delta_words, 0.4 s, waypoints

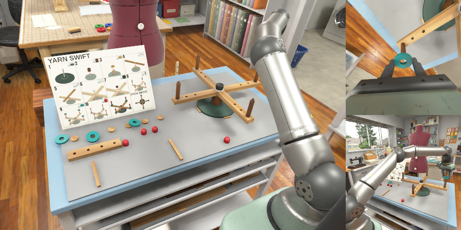R 449 496 1062, 2 97 26, -100 0 9, 49. Base. Camera 714, 3 62 78, 100 -5 0

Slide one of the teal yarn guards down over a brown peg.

R left 1 down 44 tipleft 1 close 10
